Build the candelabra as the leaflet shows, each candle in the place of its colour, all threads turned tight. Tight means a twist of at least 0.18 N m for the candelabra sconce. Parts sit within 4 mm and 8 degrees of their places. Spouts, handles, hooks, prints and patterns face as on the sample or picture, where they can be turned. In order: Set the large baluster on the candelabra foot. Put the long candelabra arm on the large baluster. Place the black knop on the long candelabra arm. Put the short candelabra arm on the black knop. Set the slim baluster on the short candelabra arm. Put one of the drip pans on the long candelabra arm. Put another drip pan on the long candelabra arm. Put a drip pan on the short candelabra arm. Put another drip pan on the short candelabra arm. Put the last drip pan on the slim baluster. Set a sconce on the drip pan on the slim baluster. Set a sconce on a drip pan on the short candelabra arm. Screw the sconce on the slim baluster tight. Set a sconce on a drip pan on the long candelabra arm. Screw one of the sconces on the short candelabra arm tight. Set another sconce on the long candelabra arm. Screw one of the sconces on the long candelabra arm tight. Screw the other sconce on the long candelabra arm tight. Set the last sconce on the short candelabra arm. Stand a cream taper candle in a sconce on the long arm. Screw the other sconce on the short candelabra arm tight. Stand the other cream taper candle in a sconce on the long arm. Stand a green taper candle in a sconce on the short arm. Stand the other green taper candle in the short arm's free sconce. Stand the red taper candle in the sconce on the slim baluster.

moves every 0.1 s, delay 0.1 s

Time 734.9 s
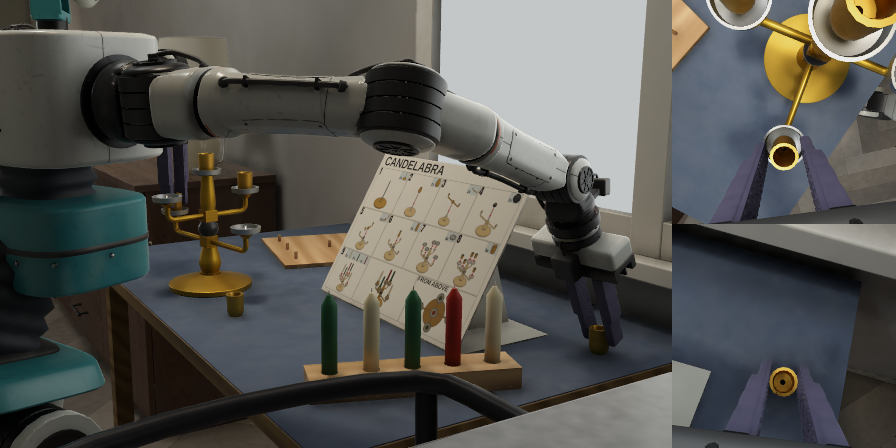C511 R594596516534590527561500421029e515511454 L417566626500600500469500405029e343492633

hold
hold
hold
L500500500500515500500
L500500500500531500500
L500500500500543500500e499501500
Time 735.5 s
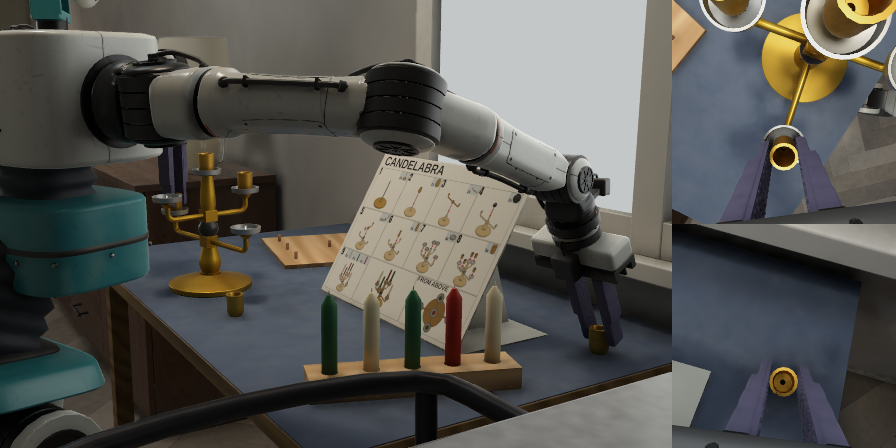C511 R594596516534590527561500421029e515511454 L417566626500600500449500414029e343492633

L500500500500550500500
L500500500500553500500
L500500500500555500500
L500500500500555500500
L500500500500554500500
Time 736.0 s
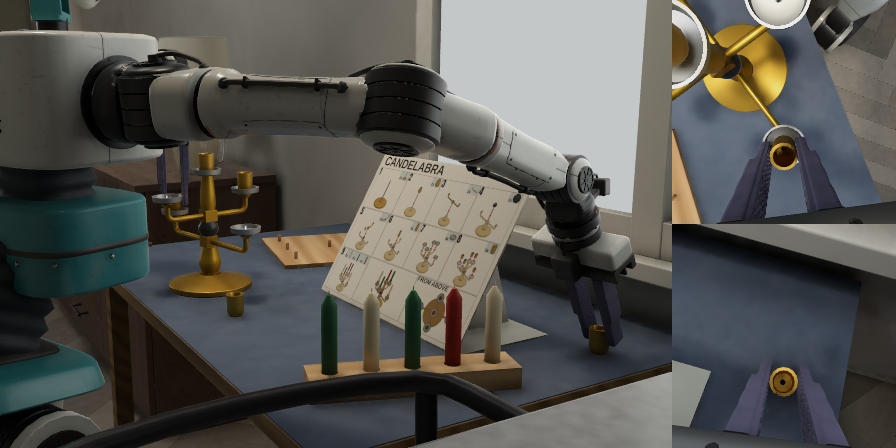C511 R594596516534590527561500421029e515511454 L417566626500600500400500497028e342495634

L500500500500554500500e500501500
L500500500500555500500
L500500500500555500500
L500500500500554500500
L500500500500554500500
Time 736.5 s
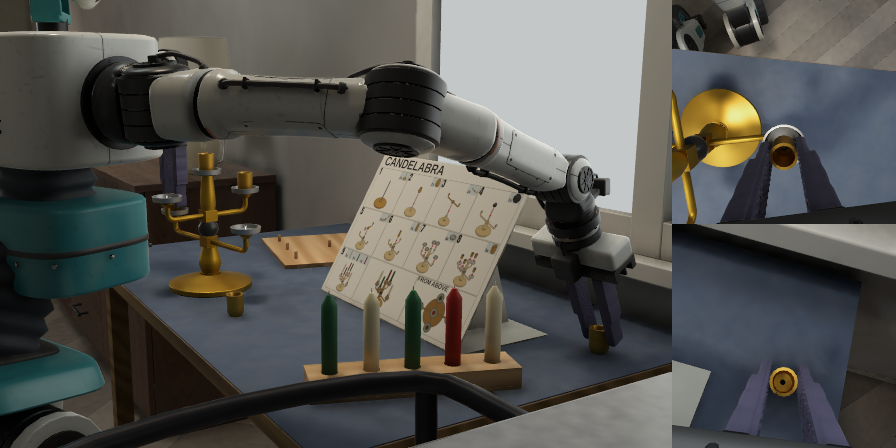C511 R594596516534590527561500421029e515511453 L417566626500600500447500585028e343497634

L500500500500554500500e500500500
L500500500500555500500
L500500500500555500500
L500500500500554500500
L500500500500554500500
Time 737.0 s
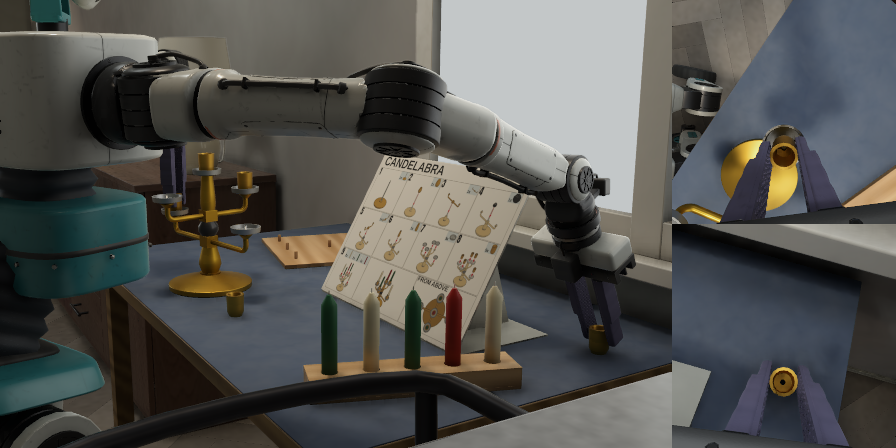C511 R594596516534590527561500421029e515511453 L417566626500600500546500589028e343499635

L500500500500555500500
L500500500500555500500e499500500
L500500500500554500500
L500500500500554500500
L500500500500554500500
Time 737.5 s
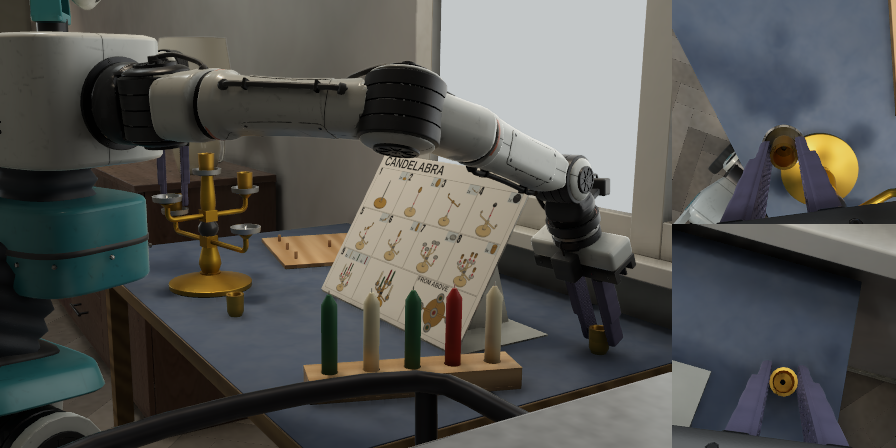C511 R594596516534590527561500421029e515511453 L417566626500600500600500505028e343501635

L500500500500555500500
L500500500500555500500e500500500
L500500500500554500500
L500500500500554500500
L500500500500553500500
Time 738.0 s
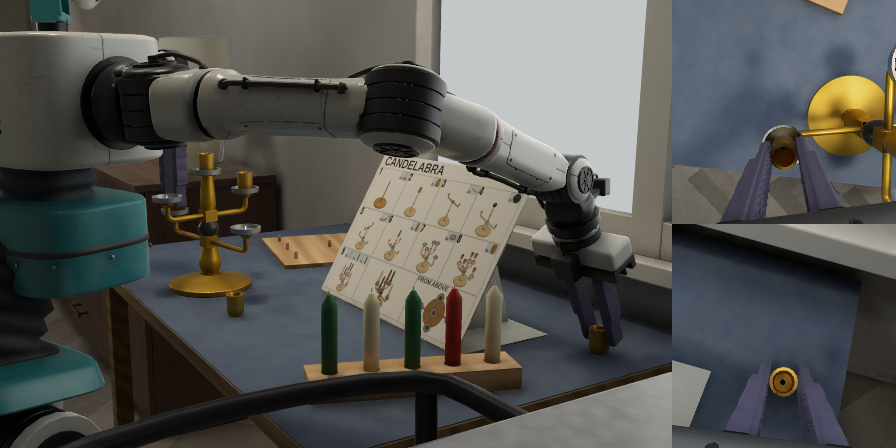C511 R594596516534590527561500421029e515511453 L417566626500600500555500416028e343502635

L500500500500546500500
L500500500500537500511
L500500500500523500500
hold
L500500500500489500500e498497500
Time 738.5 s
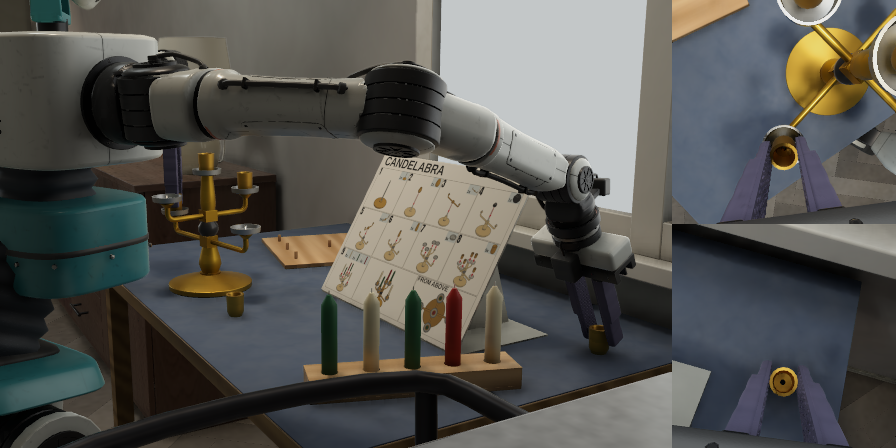C511 R594596516534590527561500421029e515511453 L417566626500600500501500400039e343504635

L500500500500471500500
L500500500500457500500
L500500500500449500500
L501500500500447500500e500494499
Re500500499 L501500500500446500500
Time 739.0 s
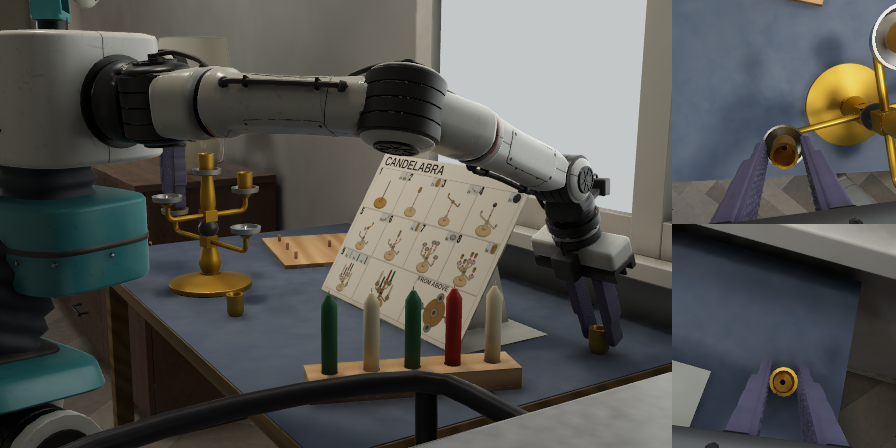C511 R594596516534590527561500421029e515511453 L417566626500600500573500431039e343502635

L500499500500445500500
L500500500499446499500
L500501500499446499500
L500500500500445500500
L500500500500445500500
